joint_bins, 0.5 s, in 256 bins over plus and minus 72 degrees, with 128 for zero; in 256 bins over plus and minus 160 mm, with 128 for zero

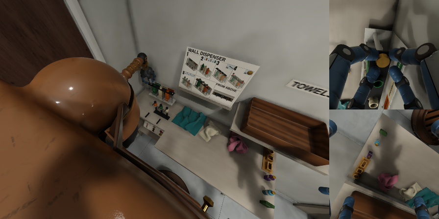R joints 83 74 -70 127 88 -115 -49, 488 -453 468, 0 0 -100, 0 100 0, 195, tips 0 -110 179, 109 0 179, 0 109 179, -109 0 179. L joints 79 61 -70 64 57 -82 -133, 626 815 198, 19 4 -98, 37 93 10, 32, tips 0 26 178, 26 -1 178, -1 -26 178, -25 1 178. Torso joints 511. Base. Head 45 53. Camera 88 54 947, 42 42 -80, 71 -70 0

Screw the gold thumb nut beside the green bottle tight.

128 128 128 128 128 128 128 255 128 128 128 128 128 128 128 128 128 128 128 128 120 131 130 116 128 122 139 45 128 128 128 128 128 128 128 128 128 128 128 128 128 128 128 128 128 128
